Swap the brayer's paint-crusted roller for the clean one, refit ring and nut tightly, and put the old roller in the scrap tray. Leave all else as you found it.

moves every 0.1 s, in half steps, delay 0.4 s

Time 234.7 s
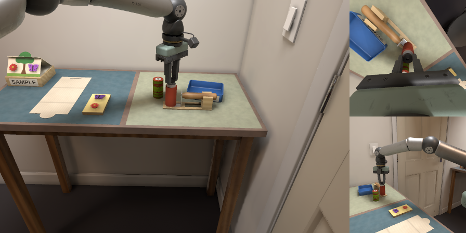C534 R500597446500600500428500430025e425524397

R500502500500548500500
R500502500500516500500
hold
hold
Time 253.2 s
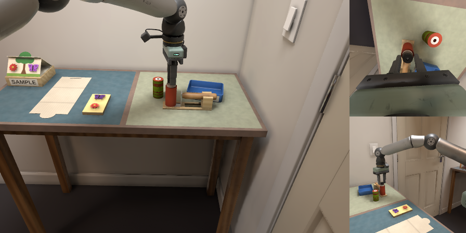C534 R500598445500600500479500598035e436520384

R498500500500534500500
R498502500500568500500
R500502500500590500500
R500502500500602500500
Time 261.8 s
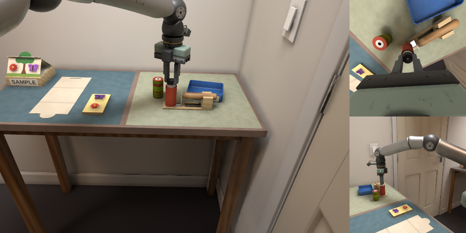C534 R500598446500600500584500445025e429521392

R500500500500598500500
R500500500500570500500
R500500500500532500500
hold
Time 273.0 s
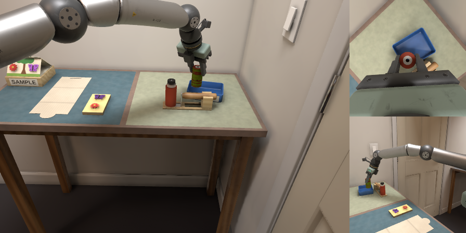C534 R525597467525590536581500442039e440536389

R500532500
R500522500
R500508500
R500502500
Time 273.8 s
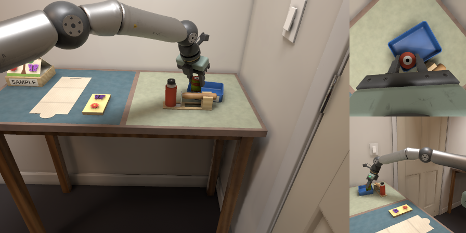C534 R525609467526590536581499442039e440540390

hold
hold
hold
hold
R500488500500500500518
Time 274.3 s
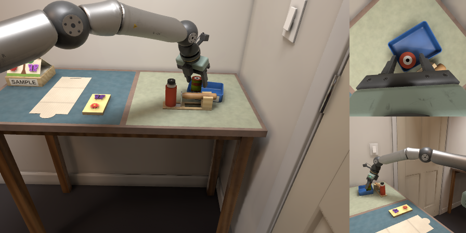C534 R525609467526590536581499442062e440540390

R500472500
R500456500
R500448498500502500500
R497430496500506500500
R491412493498512502500
R481408483495514505500
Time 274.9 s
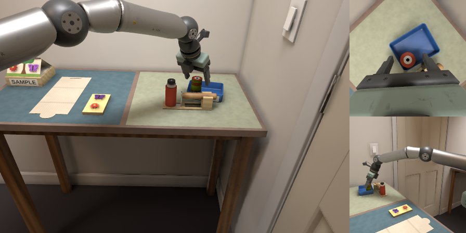C534 R525604467526590536581499442080e440539390

R469416473493514507500
R454434455492514510500e450414494
R441456443488514510500e442410492
R444478447488512510500
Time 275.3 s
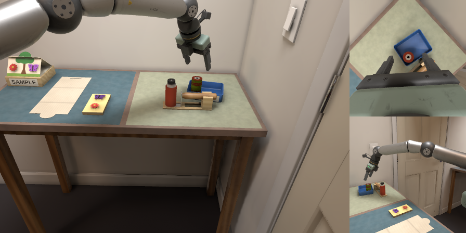C534 R524588466528590533577500437080e438531389

R458494459492510510500
R478500477
R491500493
R500502500498500500500
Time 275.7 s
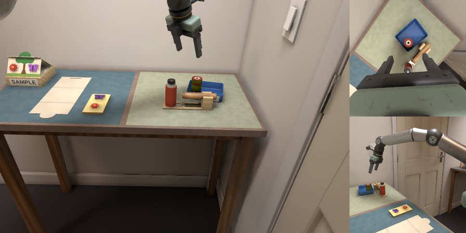C534 R513575456524594524570500429080e428513387

hold
hold
hold
hold
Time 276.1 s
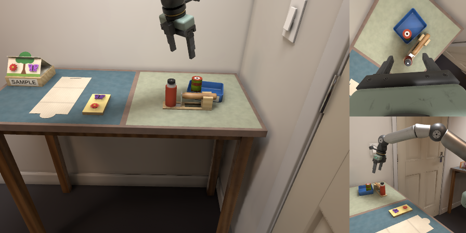C534 R508574451522595521568500427080e423506386

R500500502
hold
R500500502
hold
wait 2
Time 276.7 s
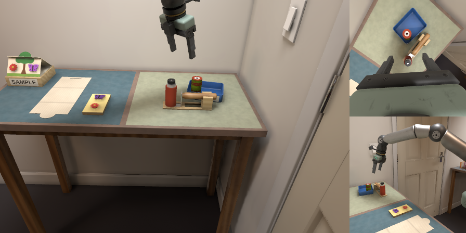C534 R508575452522595520568500427080e424507386

hold
hold
hold
hold
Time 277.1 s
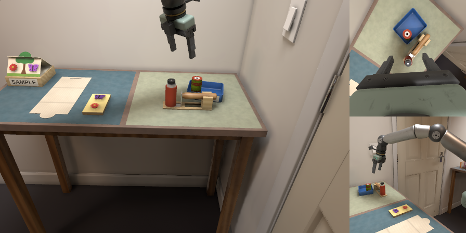C534 R509575452522595520568500427080e424507386

hold
hold
hold
hold
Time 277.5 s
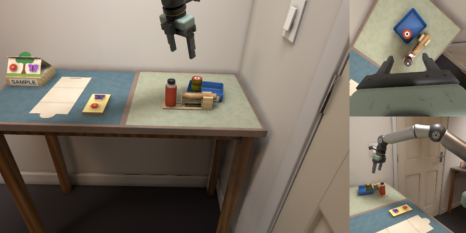C534 R509575452522595520568500427080e424507386

done
